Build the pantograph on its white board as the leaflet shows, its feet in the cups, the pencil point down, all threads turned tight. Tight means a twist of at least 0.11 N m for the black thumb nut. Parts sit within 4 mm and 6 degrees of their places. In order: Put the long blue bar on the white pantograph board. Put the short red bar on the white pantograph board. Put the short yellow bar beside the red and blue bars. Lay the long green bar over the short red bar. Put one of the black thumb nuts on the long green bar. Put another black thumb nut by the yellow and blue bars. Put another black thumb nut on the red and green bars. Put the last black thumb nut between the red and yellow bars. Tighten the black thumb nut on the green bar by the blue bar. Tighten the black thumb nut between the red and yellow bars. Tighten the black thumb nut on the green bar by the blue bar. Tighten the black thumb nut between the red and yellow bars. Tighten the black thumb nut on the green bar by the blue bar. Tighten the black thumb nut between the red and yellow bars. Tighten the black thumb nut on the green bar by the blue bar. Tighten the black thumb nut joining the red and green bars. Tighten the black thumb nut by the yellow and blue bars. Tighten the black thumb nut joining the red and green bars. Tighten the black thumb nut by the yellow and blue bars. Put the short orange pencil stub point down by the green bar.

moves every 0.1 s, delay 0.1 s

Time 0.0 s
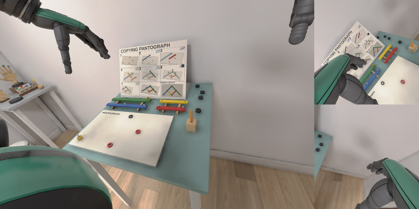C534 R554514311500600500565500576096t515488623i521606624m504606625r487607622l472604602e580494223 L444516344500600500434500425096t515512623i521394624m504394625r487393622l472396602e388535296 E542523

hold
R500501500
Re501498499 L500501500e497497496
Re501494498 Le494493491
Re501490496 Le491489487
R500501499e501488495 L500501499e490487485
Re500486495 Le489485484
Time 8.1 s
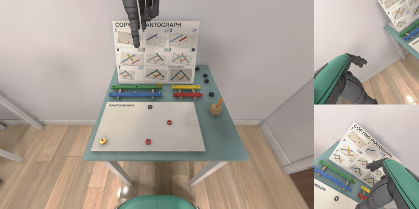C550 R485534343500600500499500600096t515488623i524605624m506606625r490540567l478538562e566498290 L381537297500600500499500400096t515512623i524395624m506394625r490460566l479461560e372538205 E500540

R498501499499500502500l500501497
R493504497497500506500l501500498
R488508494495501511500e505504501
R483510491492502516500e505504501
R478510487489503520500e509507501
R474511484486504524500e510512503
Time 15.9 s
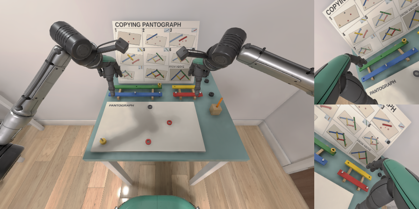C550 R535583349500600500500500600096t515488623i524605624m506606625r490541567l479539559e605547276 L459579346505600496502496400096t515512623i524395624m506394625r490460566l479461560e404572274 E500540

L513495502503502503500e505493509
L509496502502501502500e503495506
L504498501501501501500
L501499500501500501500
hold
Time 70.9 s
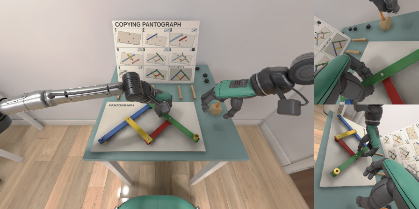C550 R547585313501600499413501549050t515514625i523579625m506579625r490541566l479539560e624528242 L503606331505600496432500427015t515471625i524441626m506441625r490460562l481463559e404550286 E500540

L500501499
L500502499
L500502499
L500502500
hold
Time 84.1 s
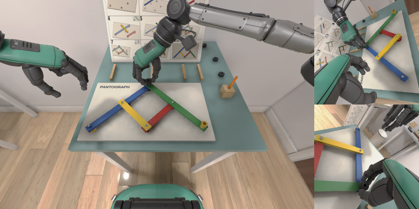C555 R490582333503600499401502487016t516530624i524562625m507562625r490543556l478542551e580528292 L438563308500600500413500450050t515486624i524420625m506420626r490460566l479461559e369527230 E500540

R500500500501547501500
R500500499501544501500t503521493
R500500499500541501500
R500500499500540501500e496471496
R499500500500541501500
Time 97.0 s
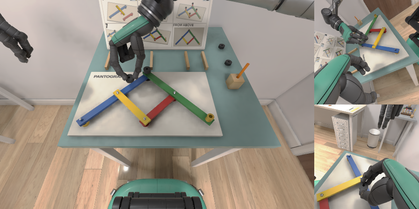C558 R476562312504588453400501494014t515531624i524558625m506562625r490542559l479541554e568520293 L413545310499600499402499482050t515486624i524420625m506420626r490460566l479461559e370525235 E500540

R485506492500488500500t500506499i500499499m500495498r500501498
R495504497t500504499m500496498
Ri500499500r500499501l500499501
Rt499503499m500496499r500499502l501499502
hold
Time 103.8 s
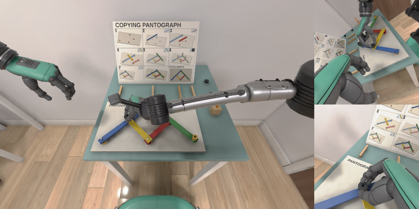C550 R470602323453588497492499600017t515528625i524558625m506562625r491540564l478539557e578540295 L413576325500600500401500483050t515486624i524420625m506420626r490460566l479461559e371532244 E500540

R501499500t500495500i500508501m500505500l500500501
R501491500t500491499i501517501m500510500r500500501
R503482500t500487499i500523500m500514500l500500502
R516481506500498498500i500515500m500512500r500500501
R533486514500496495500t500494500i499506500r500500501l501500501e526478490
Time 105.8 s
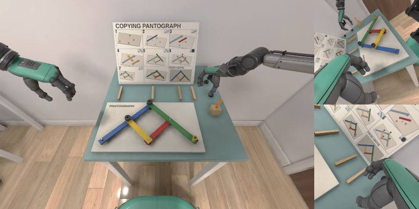C550 R557599360495600495454502589050t515514624i524579625m506580626r491540566l479539559e611527271 L413577325500600500401500483050t515486624i524420625m506420626r490460566l479461559e371533244 E500540

R521522508e497507505
R506517503
R501507501
hold
hold
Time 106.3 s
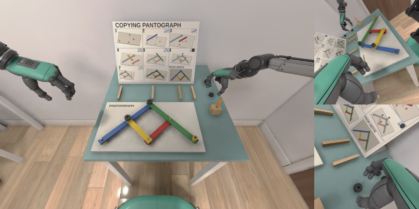C550 R567607364500600498450502586050t515514624i524579625m506580626r491540566l479539559e610530272 L413577325500600500401500483050t515486624i524420625m506420626r490460566l479461559e371532244 E500540

R500505499t500502500i500498500m500497500
R500510500t500508500i500492500m500492500
R500514499500500499500t500512500i500488500m500488500
R500513499t500512500i500488500m500488500
R500512499t500511500i500489500m500489500
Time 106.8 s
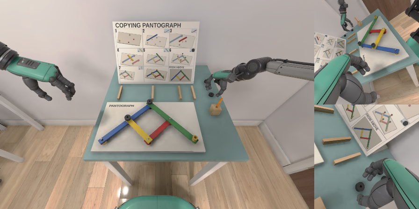C550 R568611364501600498450503586033t515523625i524570625m506570626r491540566l479539559e610532272 L413577325500600499401500483050t515486624i524420625m506420626r490460566l479461559e371532244 E500540

R500511499501500500500t500503500i500495500m500494500
R499507500t500504500i500495500m500496500
Rt500503499i499498499m500498499
Rt501513496i499494498m500495497r500500498l500500498
Rt502521493i498491497m500491496r500500497
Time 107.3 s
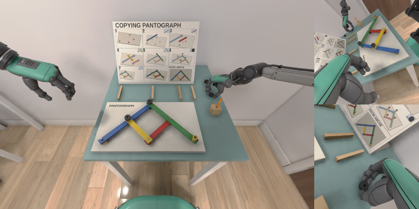C550 R567614364501600499450502586019t515528625i524563626m506562626r491540566l479539559e609533273 L413577325500600500401500483050t515486624i524420625m506420626r490460566l479461559e371532244 E500540

Rt502518494m500492497l501500497
R500498499t501513496i499493498m500494498r500500497
R500490499r499500497l501500498
R499481499500498500500l500500498
R490478493500486500500r500500497l500500498
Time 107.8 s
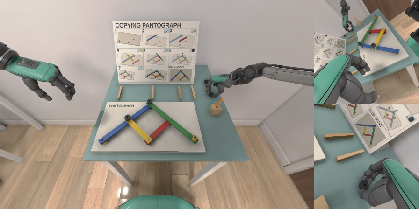C550 R567613364501600499450502586016t516531624i524563625m506562625r490540562l479539556e610532272 L413577325500600499401500483050t515486624i524420625m506420626r490460566l479461559e371532244 E500540

R480482484500473500500
R471489477499463500500r500501497l500501498e499503501
R467492475499458500500t501515495i499491497m500493497l500501498
R464495474499455500500t501517494i498490497m499492496l500501498
R464495474499454500500t502519493i498489496m499491496r500501498l500501498
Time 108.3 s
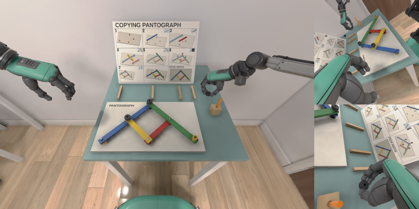C550 R557605356502600499416502554016t515531624i524563625m506562625r490541558l479540553e610533272 L413577325500600499401500483050t515486624i524420625m506420626r490460566l479461559e371532244 E500540

R464495474499454500500e481505520
R465495474499454500500r500501499l500501499e478502522
R465495473499455500500r499502499e475501523
R464496473499455500500e472502523
R464495474499455500500e469501523
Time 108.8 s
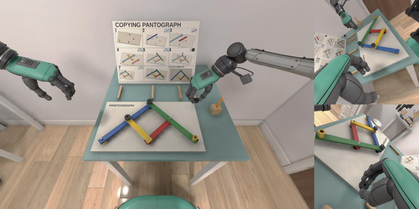C550 R538602341502600500405502470016t516531623i523563625m505561624r490543556l478542551e598535284 L413577325500600499401500483050t515486624i524420625m506420626r490460566l479461559e371532244 E500540

R465496474499455500500e466501523
R465495474499455500500e464499522
R465494474499455500500t500515495i499490497m500493497e462498520
R467495474499457500500t501518494i499489497m500492497e462498518
R469496476499460500500t501519494e463498514
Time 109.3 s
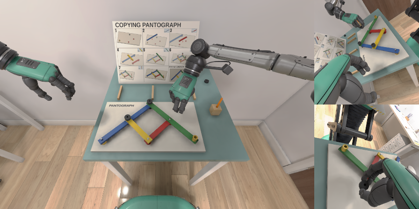C550 R522600329502600500448501414016t515531623i524563625m505561624r490543556l478542551e584535293 L413577325500600499401500483050t515486624i524420625m506420626r490460566l479461559e371532244 E500540

R477502482500470499500
R485506489500481500500i498489496
R494507495500491500500
Rt501512497i498492498m500495498
R500500500t501512496
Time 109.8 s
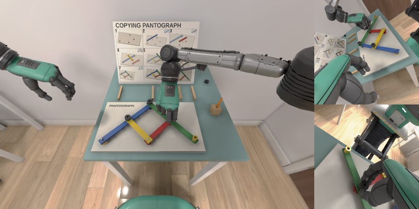C550 R511601322502600500493500400016t515531624i524563625m506561625r490543556l478542551e571536297 L413577325500600499401500483050t515486624i524420625m506420626r490460566l479461559e371532244 E500540

Rt501513496
hold
hold
R500500500
R499501500
R500502500
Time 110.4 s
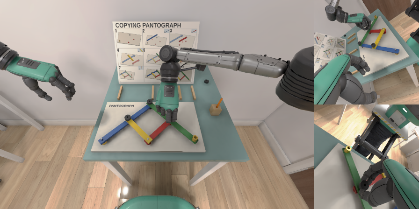C550 R511601322502600500493500400016t515531624i523563626m506561625r490543556l478542551e571536297 L413577325500600500401500483050t515486624i524420625m506420626r490460566l479461559e371532244 E500540

hold
R500501501
R499501501
R499501500
R499501499
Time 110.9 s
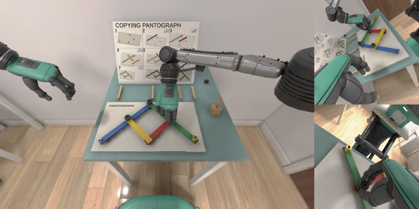C550 R511602322502600500493500400016t515531624i523563626m506561625r490543556l478542551e571536297 L413577325500600500401500483050t515486624i524420625m506420626r490460566l479461559e371532244 E500540

R500501499
hold
R501501500
R501501500499504500500
R501501500500523500500e518501495
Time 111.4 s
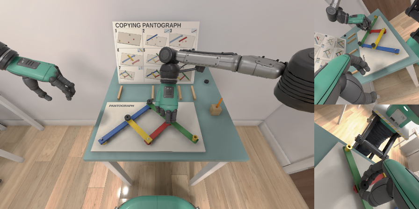C550 R511603322502600500493500400016t515531624i523563626m506561625r490543556l478542551e571537297 L413577325500600499401500483050t515486624i524420625m506420626r490460566l479461559e371532244 E500540

R500501500500544500500
R501500500500556501500t502514496i499491497e546499483
R502500500500558501500t503516495i499490496m500493497
R501500500500558501500t503519494i498489496m500492497
R501500500500558501500e543491473
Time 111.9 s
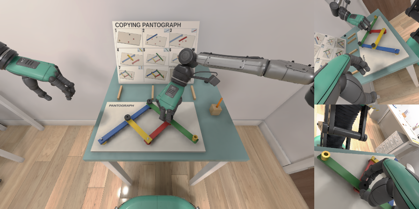C550 R511603322502600499430501429016t514531624i524562625m506562625r490543556l478542551e587536291 L413576325500600500401500483050t515486624i524420625m506420626r490460566l479461559e371532244 E500540

R501500500500557501500t504520493
R501500500500554501500
R501500499501547501500
R500500499501540501500e510478490
R500500499500536500500e507490493
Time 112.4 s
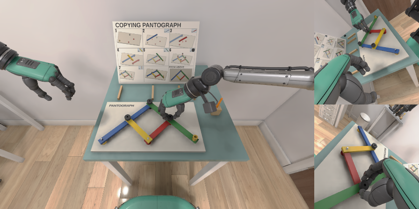C550 R511603322501600499402501522016t515531624i523563625m506561625r490543556l478542551e604528279 L413577325500600500401500483050t515486624i524420625m506420626r490460566l479461559e371533244 E500540

R500500499499536500500e506506494
R500501499499539500500e504519496
R500501499500544500500
R500500500500550500500
R500500500501555500500e479515519
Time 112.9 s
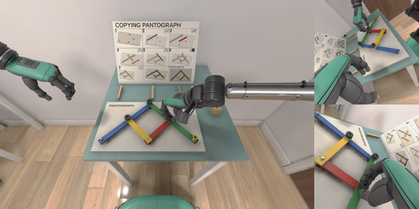C550 R511603322500600499432501574016t515531624i523563625m506561625r490543556l478542551e605532277 L413576325500600500401500483050t515486624i524420625m506420626r490460566l479461559e371532244 E500540

R499500500500558500500
R499500500500559500500e457514531
R500500500500559499500e450510531
R500500500500559499500
R500500500499558499500e449506523
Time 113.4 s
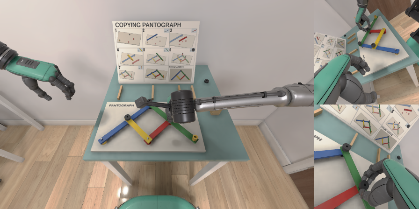C550 R511603322499600501524500597016t515531624i523563625m506561625r490543556l478542551e590539289 L413576325500600500401500483050t515486624i524420625m506420626r490460566l479461559e371532244 E500540

R500501499499556499500e450490521
R500500499499544498500e461481515
R500499499499524498500
hold
R501500499499501500500t502515495i499490496m500494497
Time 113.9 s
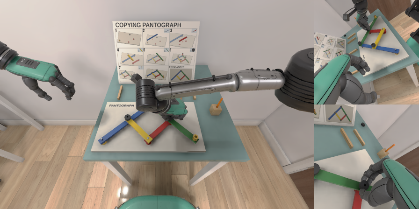C550 R511603322500600502586499551016t515531624i523563625m506561625r490543556l478542551e571537297 L413577325500600500401500483050t515486624i524420625m506420626r490460566l479461559e371532244 E500540

Rt502512496i499491497m500496498
hold
Rm500496499
hold
Rt501507499i499496499m500498500
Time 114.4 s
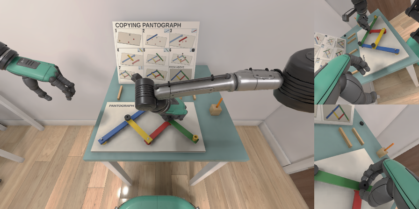C550 R511603322501600501587499550016t515530624i524562625m506561625r490543556l478542551e570537297 L413577325500600499401500483050t515486624i524420625m506420626r490460566l479461559e371532244 E500540

Rt500500501i500499500m500500499e498493501
Rt500499500i500501500m500501500
Rt500499500i500502500m500502500
R500499500t500498499i500502500m500502500
R500498500t500497500i500503500m500503500
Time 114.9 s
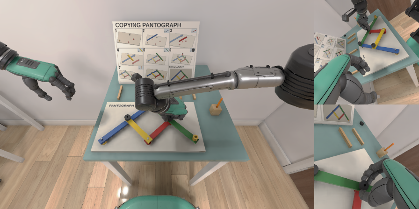C550 R511603322501600501586499550020t515528624i524565625m506563625r490543556l478542551e570535298 L413577325500600499401500483050t515486624i524420625m506420626r490460566l479461559e371532244 E500540

R500492500t500492500i500508500m500510500r500498504l500499503
R500484500t500487500i500513500m500515500r500499504
R506480507500496500500t500489500r500498507l501498506
R516483519500488500500i500507500r500500504l500499503e521483494
R528490533500479500500r500500504l500500503e535482488
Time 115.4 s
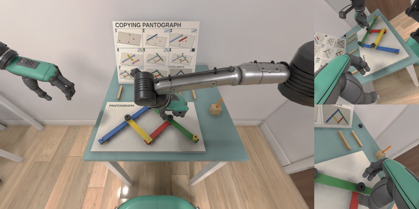C550 R513597323500600501585499553047t515516624i524577625m506578625r490541561l478540556e574531297 L413577325500600500401500483050t515486624i524420625m506420626r490460566l479461559e371532244 E500540

R537497544500471500500r500500502l500500502e544485482
R542501549500468500500r500500502e548491477
R543502551500466500500r500500502e547495474
R543502551501466500500l501500501e540498474
R544503552501466500500r500499501e533501476
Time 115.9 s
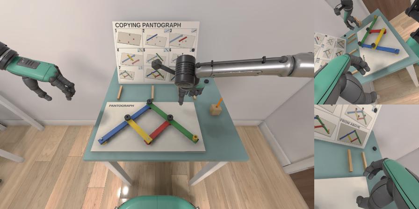C550 R531596346500600499547501588049t515514624i524579625m506579625r490541565l478540558e596526286 L413576325500600499401500483050t515486624i524420625m506420626r490460566l479461559e371532244 E500540

R544502552501466500500e525503480
R544503551500466500500r500499501l500499501e516506487
R541503549501468500500e507506494
R538502545501471500500
R535502541501473500500
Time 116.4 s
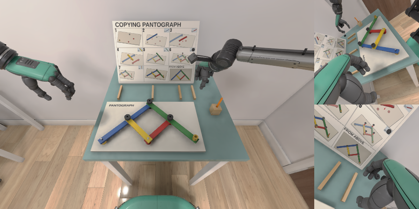C550 R551598369501600498496502600049t515514624i524579625m506579625r490540566l478539559e602527280 L413576325500600500401500483050t515486624i524420625m506420626r490460566l479461559e371532244 E500540

R532504538501475501500l501500500
R529506537501477501500
R525511531501480500500
R516519519501487500500
R507522509501493500500
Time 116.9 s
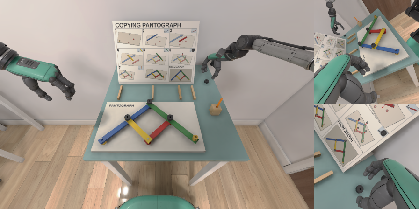C550 R566600388500600498455502589049t515514624i524579625m506579625r490540566l479539560e593537287 L413577325500600500401500483050t515486624i524420625m506420626r490460566l479461559e371532244 E500540

R502514503
hold
hold
hold
R501505500t500505500i500496500m500496500
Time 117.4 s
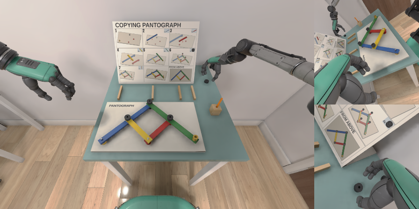C550 R568606390500600498449501586049t515514624i524579625m506579625r490540566l479539560e589542290 L413577325500600500401500483050t515486624i524420625m506420626r490460566l479461559e371532244 E500540

R501510500t500510500i500490500m500491500
R500514500t500512500i500488500m500489500
R499513500t500511500i500488500m500489500
R499512500501500499500t500510500i500495500m500490500
R500511499t500502500i500495500m500496500
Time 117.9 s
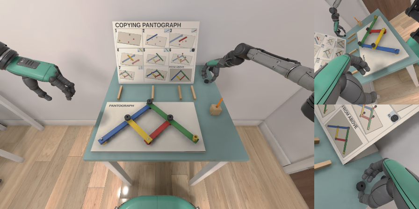C550 R568612390500600499449501586024t515527624i524566625m506567625r490540566l479539560e587545290 L413577325500600499401500483050t515486624i524420625m506420626r490460566l479461559e371532244 E500540

R500507499t500503500i500496500m500496500
Rt500503499i500498499m500498499
Rt501512496i499496498m500495498r500500497l500500498
Rt502516495i499495498m500494497l501500497
R501500500r500500497
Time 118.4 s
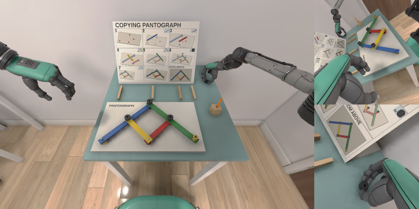C550 R568614390501600499449501586017t515531624i524563625m506563625r490540565l479539559e587545290 L413577325500600500401500483050t515486624i524420625m506420626r490460566l479461559e371532244 E500540

R501498500i499493498m500493497r500500497l501501497
R500489500r500500497
R499478500l500500498
R498464498500498500500t501513496r500500497l500500498e511479497
R494458493499495500500
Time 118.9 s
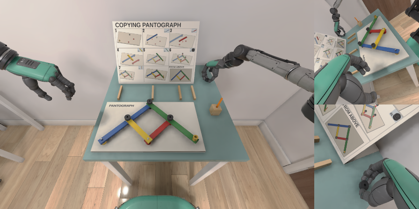C550 R568610390501600499450501586017t515531624i524563625m506563625r490540561l479540555e588544289 L413577325500600499401500483050t515486624i524420625m506420626r490460566l479461559e371532244 E500540

R482464479500484500500t501514496m500492497r500501497l500501498
R469479464499472500500t501516495i498492498m500491497l500501498
R461492454499465500500t502519494i498491497m499490496r500501498
R458497452499462500500t502520493i498490497r500501498e512501491
R456501451499461500500l500501499e507502494
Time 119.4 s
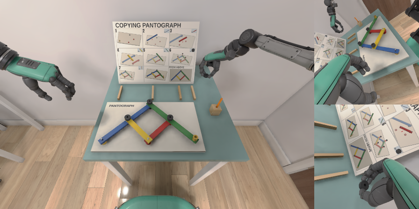C550 R557596378502600499424502565016t515531624i524562625m506563625r490541558l478541552e597537285 L413577325500600499401500483050t515486624i524420625m506420626r490460566l479461559e371532244 E500540

R456501451499461501500m500490496r500501499e502503498
R456501450499461501500e498504501
R457500450499461501500
R456501450499461500500t501519493r499502499
R456501451499461500500
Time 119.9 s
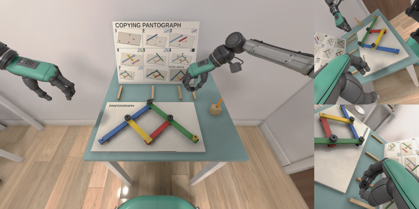C550 R536596353502600500400502503016t515532623i524563625m505563625r490542556l478542551e599538283 L413577325500600500401500483050t515486624i524420625m506420626r490460566l479461559e371532244 E500540

R456501451499461500500e482502513
R456501451499461500500e479501515
R456500450499461500500e475501516
R456501450499461500500e470504517
R457500451499462500500e465503517
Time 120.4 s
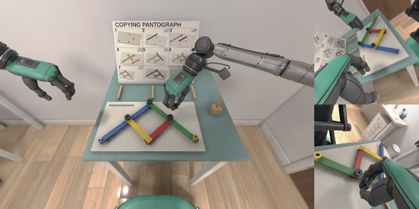C550 R514596328502600501420502440016t515532623i524563625m505563625r490543556l478542551e590539289 L413576325500600499401500483050t515486624i524420625m506420626r490460566l479461559e371532244 E500540

R457501451499462500500t501515495i499492497m500491496e461503517
R460500454499464500500t501513496i499493498m500492497e459502515
R464502460499468500500t501515495i499492497m500491496e459503512
R475509472499478500500t502518494i498491497m500490496
R486516484500488500500t502519493
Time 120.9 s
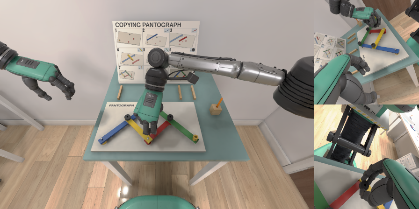C550 R494597305502600501473501404016t515531623i524562625m506563625r490543556l478542551e571541297 L413576325500600500401500483050t515486624i524420625m506420626r490460566l479461559e371532244 E500540

R496513493500495500500
Rt501513496i499494498m500493497
R500500500
hold
hold
R500500500499500501500
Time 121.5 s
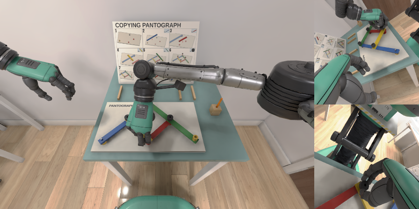C550 R490601301502600501484501401016t514531623i524562625m506563625r490543556l478542551e566543298 L413577325500600500401500483050t515486624i524420625m506420626r490460566l479461559e371532244 E500540

R501500500498500501500
R501501500
R501501500
R500501500
R499501501
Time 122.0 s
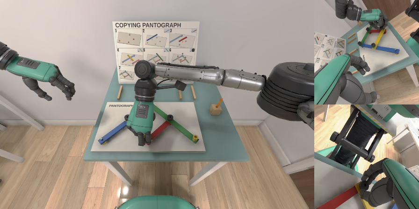C550 R490602301501600499484499401016t514531623i524562625m506563625r490543556l478542551e566544297 L413577325500600500401500483050t515486624i524420625m506420626r490460566l479461559e371532244 E500540

R499501500
R499501499
R500501499
R501501500
R501501500
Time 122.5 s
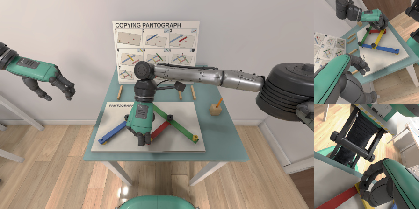C550 R490602301501600499484499401016t514531623i524562625m506563625r490543556l478542551e566544297 L413577325500600500401500483050t515486624i524420625m506420626r490460566l479461559e371532244 E500540

R501501500500504500500
R500501500500523500500e520500496
R500501500500543500500
R501500500500555500500t503514496m500492497e549498485
R502500500500558500500t503516495i499492498m500491497
